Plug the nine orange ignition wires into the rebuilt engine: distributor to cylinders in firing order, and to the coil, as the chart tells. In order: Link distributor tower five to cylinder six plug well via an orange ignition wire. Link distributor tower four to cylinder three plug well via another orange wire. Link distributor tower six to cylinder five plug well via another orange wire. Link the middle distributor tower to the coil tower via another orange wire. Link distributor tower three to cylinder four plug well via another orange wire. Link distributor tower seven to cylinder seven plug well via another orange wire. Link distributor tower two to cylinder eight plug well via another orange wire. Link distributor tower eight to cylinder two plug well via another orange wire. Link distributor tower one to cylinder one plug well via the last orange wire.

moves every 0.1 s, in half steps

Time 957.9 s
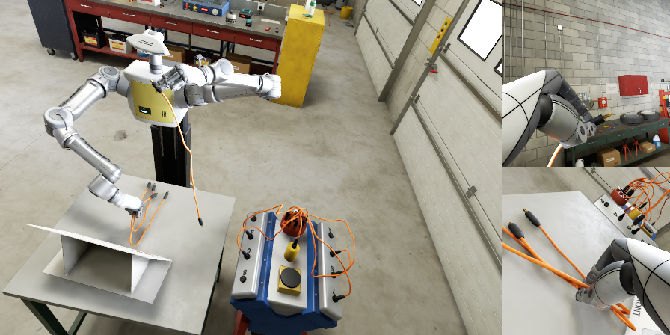C542 R402790468500600500599500511000t517543635i518553635m507549567r489547560e318706517 L438628479420550466514569571000t517459633i518439634m507452568r489454561e539659569

Rt502517494 Lt499472487
Rt502517494 Lt499472487
Rt502517494 Lt499472487
Rt502517494 Lt499472487
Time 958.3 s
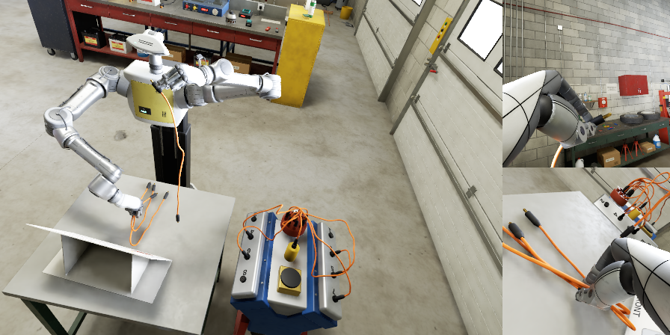C542 R402790468500600500599500511000t517543635i518553635m507549567r489547560e318706517 L438628479420550466514569571000t517459633i518439634m507452568r489454561e539659569

Rt502517494 Lt499472487
Rt502517494 Lt499472487
R497498503t502517494 Lt499472487
R493496504500502500500t502517494 Lt499472487
